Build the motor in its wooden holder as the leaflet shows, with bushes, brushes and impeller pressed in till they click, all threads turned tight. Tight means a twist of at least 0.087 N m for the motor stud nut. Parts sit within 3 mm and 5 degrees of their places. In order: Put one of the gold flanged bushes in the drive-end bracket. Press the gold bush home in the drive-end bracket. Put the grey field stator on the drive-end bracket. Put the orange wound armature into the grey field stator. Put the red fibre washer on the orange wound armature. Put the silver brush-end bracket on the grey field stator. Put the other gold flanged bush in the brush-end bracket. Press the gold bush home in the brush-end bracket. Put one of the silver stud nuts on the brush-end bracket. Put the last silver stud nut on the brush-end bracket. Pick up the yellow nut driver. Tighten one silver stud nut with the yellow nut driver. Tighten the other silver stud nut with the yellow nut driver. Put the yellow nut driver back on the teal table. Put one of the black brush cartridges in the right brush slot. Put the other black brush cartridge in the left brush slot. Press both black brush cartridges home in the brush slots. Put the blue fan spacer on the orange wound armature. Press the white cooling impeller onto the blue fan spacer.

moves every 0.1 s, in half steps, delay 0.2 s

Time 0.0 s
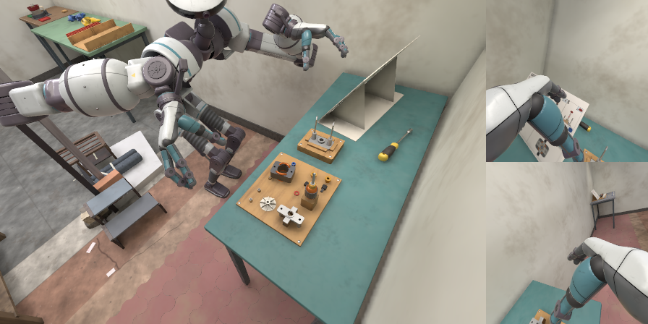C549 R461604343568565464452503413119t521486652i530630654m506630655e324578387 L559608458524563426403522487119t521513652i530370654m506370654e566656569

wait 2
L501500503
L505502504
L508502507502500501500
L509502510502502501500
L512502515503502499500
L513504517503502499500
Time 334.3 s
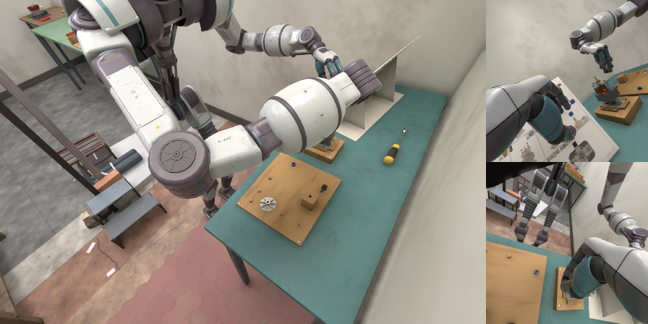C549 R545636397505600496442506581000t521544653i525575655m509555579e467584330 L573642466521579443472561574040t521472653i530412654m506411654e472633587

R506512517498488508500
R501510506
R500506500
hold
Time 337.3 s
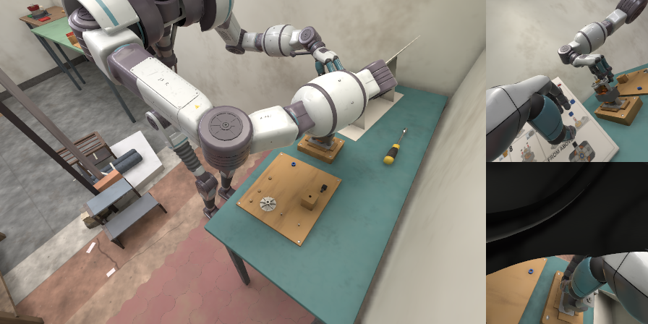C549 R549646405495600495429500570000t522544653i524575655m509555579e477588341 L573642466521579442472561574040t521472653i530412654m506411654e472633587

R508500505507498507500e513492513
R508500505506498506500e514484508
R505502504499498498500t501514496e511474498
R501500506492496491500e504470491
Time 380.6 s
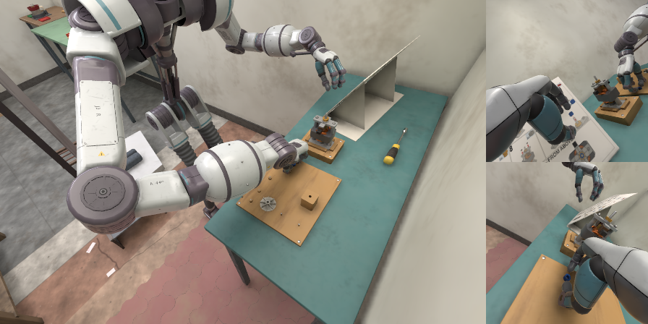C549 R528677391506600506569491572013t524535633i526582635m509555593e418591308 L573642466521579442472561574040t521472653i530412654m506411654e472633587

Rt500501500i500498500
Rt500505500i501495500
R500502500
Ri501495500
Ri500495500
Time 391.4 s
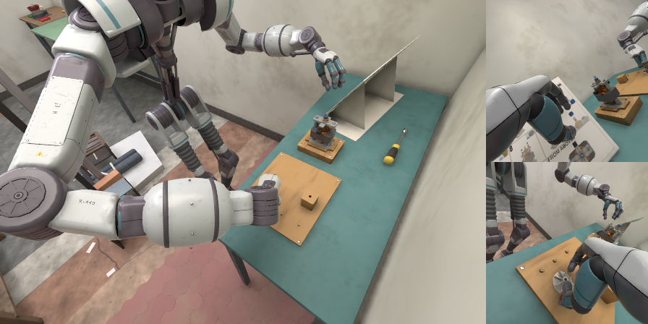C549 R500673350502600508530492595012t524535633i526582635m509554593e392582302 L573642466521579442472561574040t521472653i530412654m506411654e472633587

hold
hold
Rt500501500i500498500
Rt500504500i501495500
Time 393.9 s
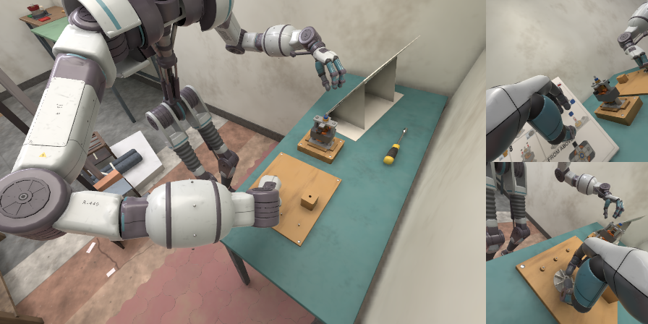C549 R500673350502600508530492595001t524541633i528570636m509554581e391582302 L573642466521579442472561574040t521472653i530412654m506411654e472633587

R523416533486508485500
R534418547484510477500
R544422557482512471500e499464494
R552430566485514472500e516470495
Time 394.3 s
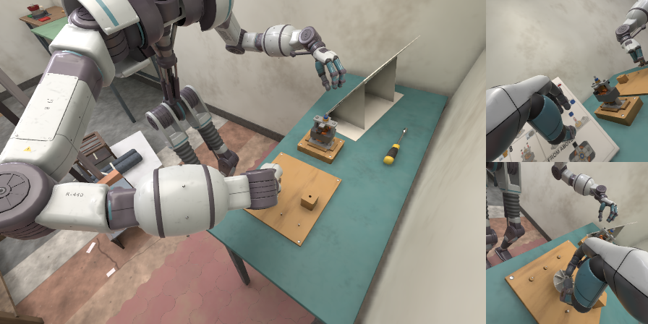C549 R504658354511599500534496594001t524541633i528570636m509555579e388574300 L573642466521579442472562574040t521472653i530412654m506411654e472633587

R560436571489514474500e533478496
R563444576496514479500e548492499
R569450578505514485500e562500502
R571454578510514489500e577506507
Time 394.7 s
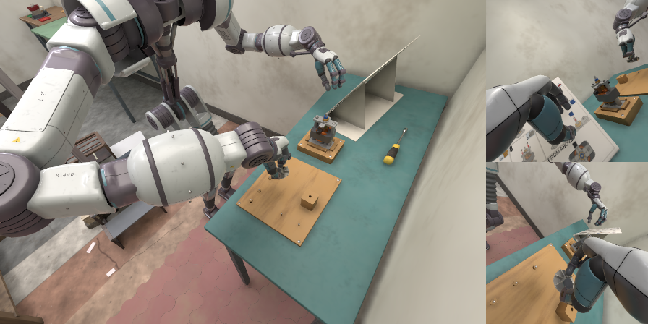C549 R515644367528595489542498591001t524541633i528570636m509555579e394569299 L573642466521579442472561574040t521472653i530412654m506411654e472633587

R574458579511514495500e582508508
R575464581513512502500e595510514
R578464581516512507500e604506521
R580468580517510516500
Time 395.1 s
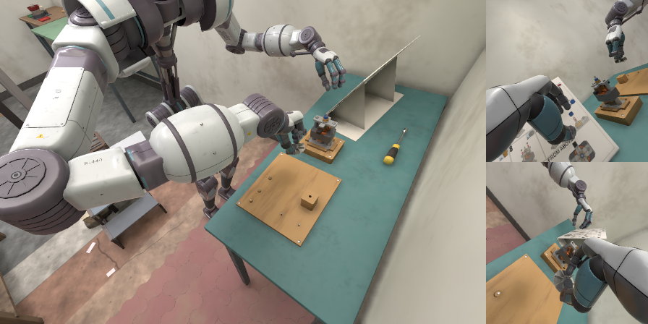C549 R530635384532594491551491586001t524541633i528570636m509555579e412570301 L573642466521579442472561574040t521472653i530412654m506411654e472633587

R581472579517510525500
R580474577517508527500
R577482575513508525500e616492548
R564492566509506518500e598492545
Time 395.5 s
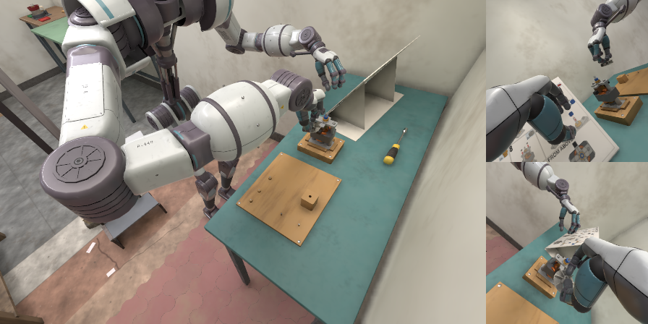C549 R547628402516599502559489580001t524541633i528570636m509555579e436570308 L573642466521579442472561574040t521472653i530412654m506411654e472633587

R549504552506504513500
R530512533
R516512514501502502500
R505510504
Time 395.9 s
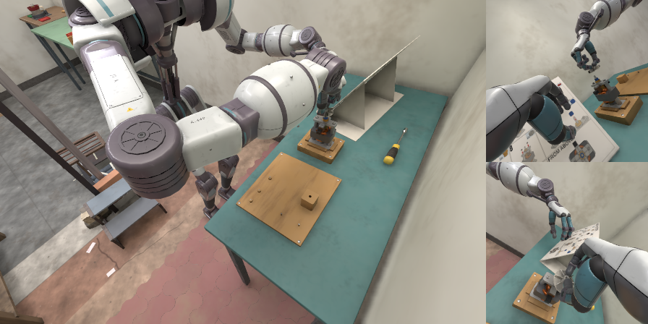C549 R557628413505600506563492578001t524541633i528570636m509555579e453570316 L574642466521579442472561574040t521472653i530412654m506411654e472633587

hold
R500500500501500497500
R500500500
hold
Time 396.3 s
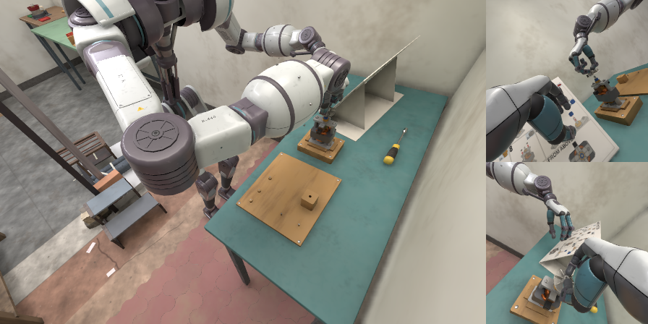C549 R558629414505600506563492577001t524541633i528570636m509555579e453571317 L573642466521579442472561574040t521472653i530412654m506411654e472633587

hold
hold
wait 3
R502502499498500504500
R502504499496500505500
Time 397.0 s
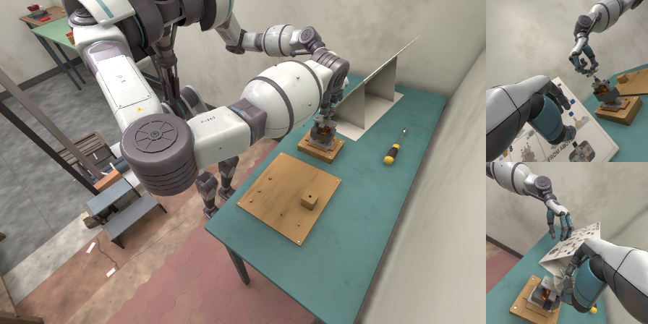C549 R558629414506600507563491577001t524541633i528570636m509555579e453571317 L573642466521579442472561574040t521472653i530412654m506411654e472633587

R503504501
R501506502498500501500
R500508500
R500512500
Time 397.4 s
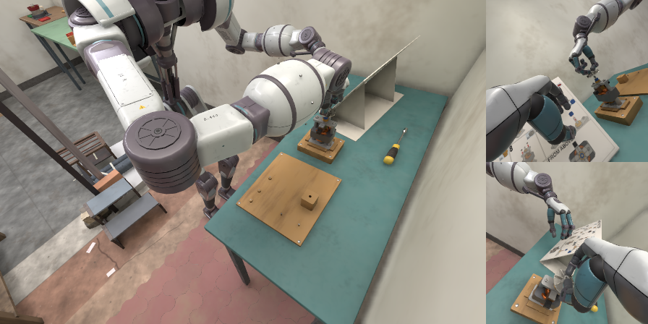C549 R558630414503600505563494577001t524541633i528570636m509555579e454570317 L574642466521579442472561574040t521472653i530412654m506411654e472633587

R500514500
R500516500
R499514498
R499510498
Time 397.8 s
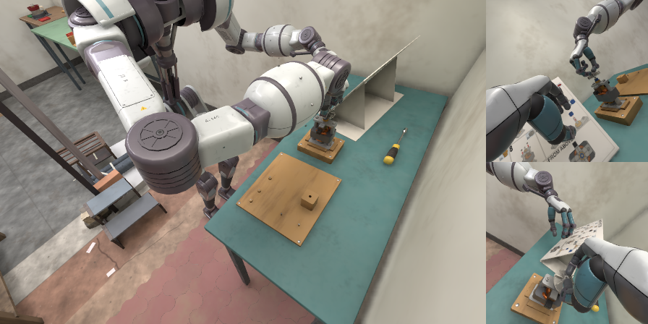C549 R558632414503600505563494577001t524541634i528570636m509555579e454572318 L573642466521579442472561574040t521472653i530412654m506411654e472633587

hold
hold
hold
R501504497
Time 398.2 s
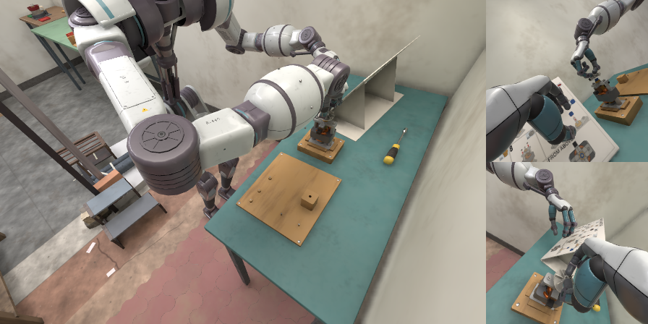C549 R558634414504600505563494577001t524541634i528570636m509555579e454572318 L573642466521579442472561574040t521472653i530412654m506411654e472633587

R499506498
R499510498
R499514498
R499518498e501502502
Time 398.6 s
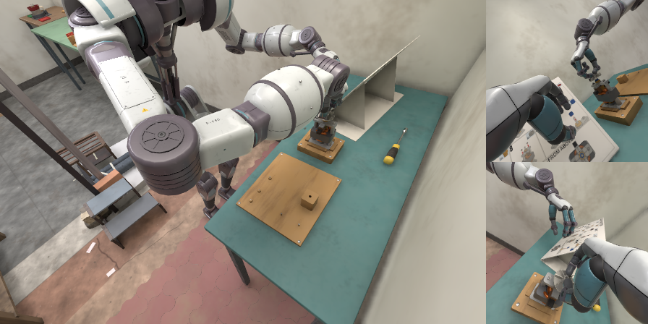C549 R558634414504600505563494577001t524541633i528570636m509555579e454573318 L573642466521579442472562574040t521472653i530412654m506411654e472633587

R499522498
R501524497
hold
R501522497
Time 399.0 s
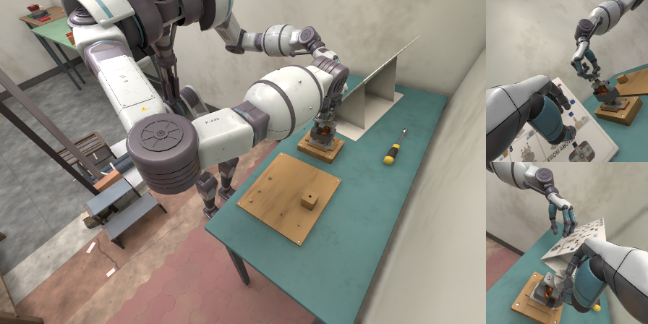C549 R558635414504600505563494577001t524541632i528571635m509555579e454572318 L573642466521579442472562574040t521472653i530412654m506411654e472633587

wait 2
R499516498t501514495i502485493m500501501
R499508498t503521490i504479488
R501502497t503522489i505478487
R501498497t502517492i503483490
R501498497t501506497i501494497
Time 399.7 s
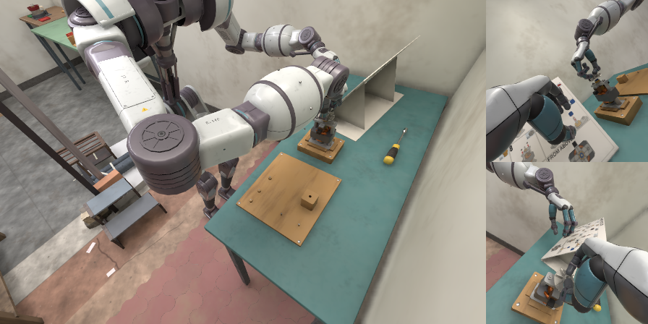C549 R558635414503600505563494577001t524542633i527571636m509556580e455573318 L573642466521579442472561574040t521472653i530412654m506411654e472633587

Rt499499499i499500499
Ri497501499
Rt500498499i499502499
Rt500498500
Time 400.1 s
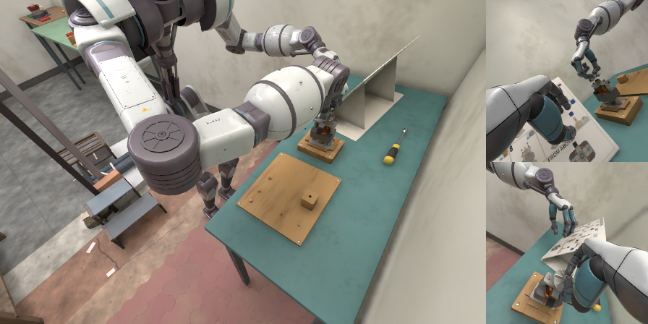C549 R558634414503600504563494577002t524541632i527571635m509556580e454572318 L573642466521579442472562574040t521472653i530412654m506411654e472633587

R500500500t500496500i499503500
Rt500494501i499508500m500499504
Rm500499507
Rt500498501m500500507
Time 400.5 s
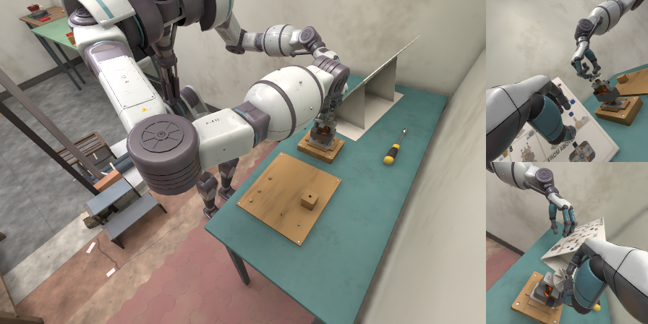C549 R558634414503600504563494577008t523537632i527575635m509556581e454572318 L573642466521579442472562574040t521472653i530412654m506411654e472633587

R500500500m500500507
R500492500t501501500m500499506
R500482500m500499505
R500468500
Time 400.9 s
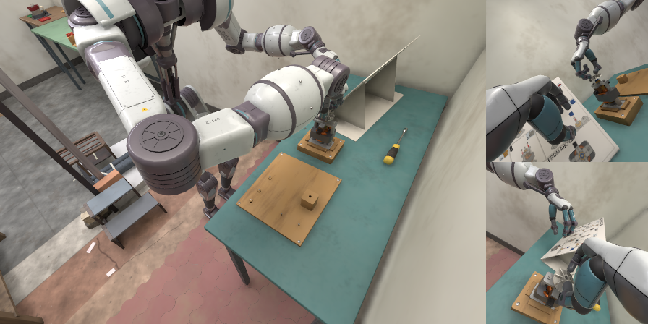C549 R558634414503600504563494577012t524535633i526581635m509555590e454572318 L573642466521579442472561574040t521472653i530412654m506411654e472633587

R500462500
R500464500e502476496
R500474500
R500486500
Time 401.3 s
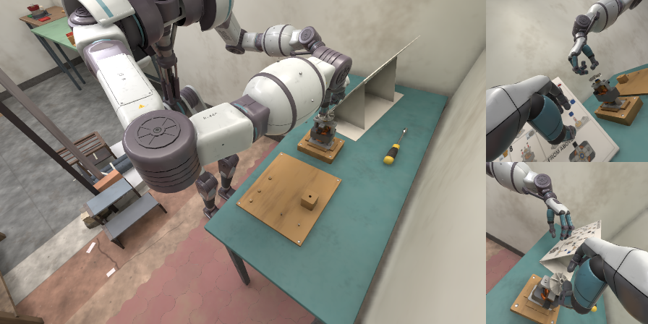C549 R558627414504600504563494577011t524536633i526581635m509554593e455568317 L573642466521579442472562574040t521472653i530412654m506411654e472633587

hold
hold
hold
hold
hold
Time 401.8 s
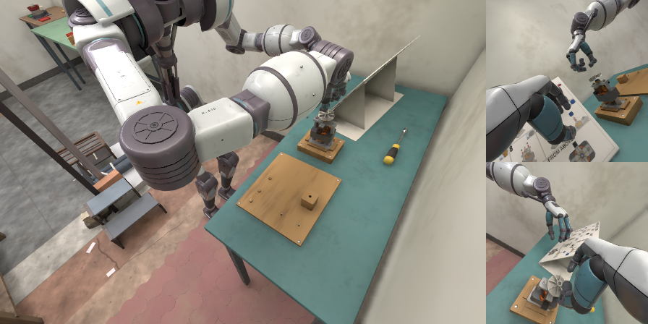C549 R558625414503600504563494577011t524536633i526581635m509554593e455567317 L573642466521579442472562574040t521472653i530412654m506411654e472633587

hold
R489496490501502497500t500496500i500504500
R475492478500504496500t500493500i499507500
R452484457500508493500t500493500i499507500
R435480439501512490500e404488451
R422476426502514487500e379488445
R418474424501514486500e370490448
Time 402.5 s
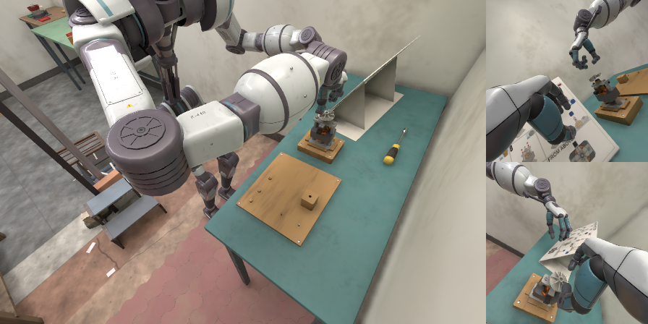C549 R552623408508600504566492575021t524529633i525587635m509554593e442566310 L574642466521579442472562574040t521472653i530412654m506411654e472633587

R416476425501514486500e364494454
R418476424502516487500e360492464
R418474424502516487500e357492473
R418474424502514487500e355492481
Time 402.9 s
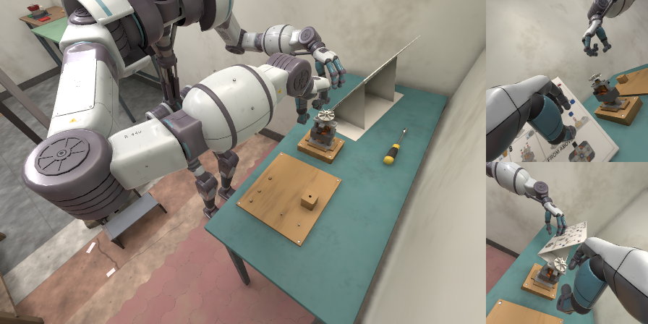C549 R536618393519598503572484567022t524528633i525588635m509554593e415564301 L573642466521579442472562574040t521472653i530412654m506411654e472633587

R420478427502514487500e358492491
R427480434502512487500e368490499
R445482449501510490500
R463490466500506496500
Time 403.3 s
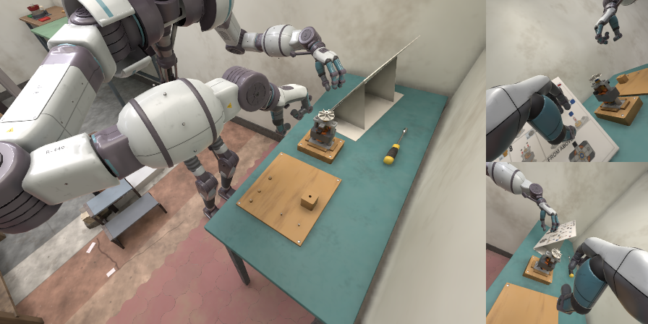C549 R518612376530595502577474558022t524528633i525588635m509554593e386562299 L573641466521579442472562574040t521472653i530412654m506411654e472633587

R485496483
R497500495
hold
hold
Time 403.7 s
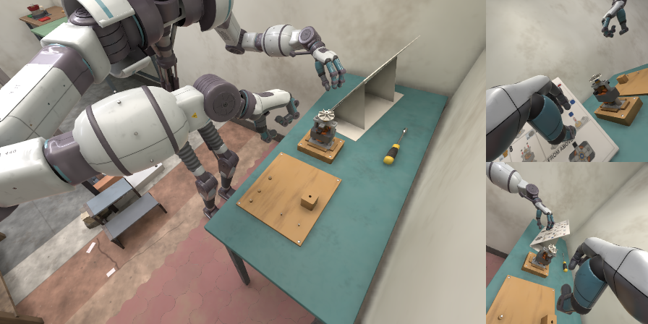C549 R513610371532595501578473556023t524528633i525588635m509554593e377562299 L573642466521579442472562574040t521472653i530412654m506411654e472633587

hold
hold
hold
hold
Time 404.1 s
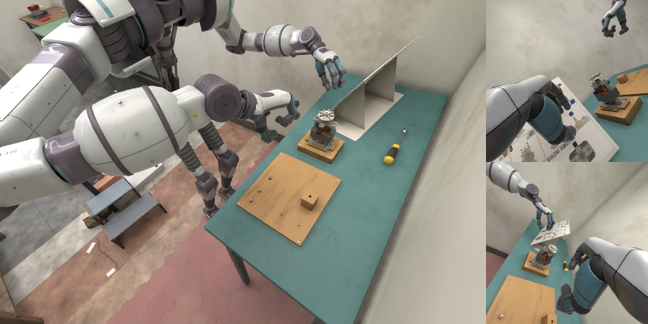C549 R513610371532595501578473556023t524528633i525588635m509554593e377562299 L573642466521579442472561574040t521472653i530412654m506411654e472633587

hold
hold
hold
hold
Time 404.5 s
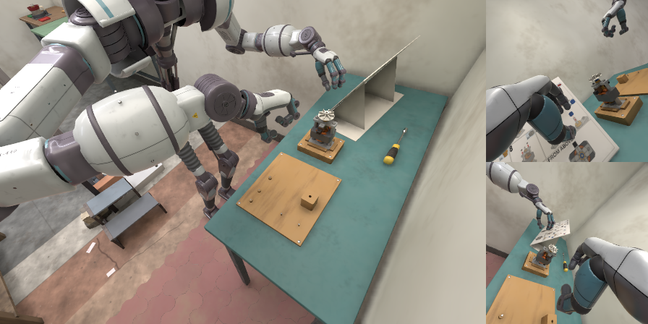C549 R513610371532595501578473556023t524528633i525588635m509554593e377562299 L573642466521579442472561574040t521472653i530412654m506411654e472633587

hold
hold
hold
